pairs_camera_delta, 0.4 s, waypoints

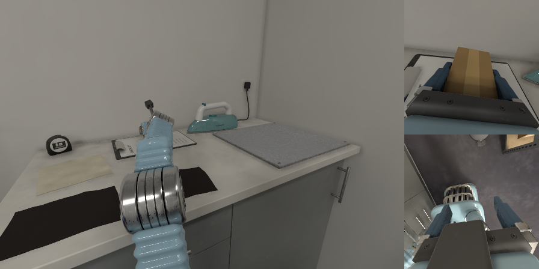R 495 273 34, 0 95 31, 49 27 -83, 94. L -214 -20 803, -36 6 93, 92 -12 36, 82. Camera 1184, 0 -95 -31

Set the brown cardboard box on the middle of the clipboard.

R: position x=+0 y=+0 z=+0 rotation rx=+0.1 ry=+0.0 rz=+0.0 | L: position x=-1 y=+3 z=+1 rotation rx=+0.1 ry=-0.2 rz=-0.2 grip=-16
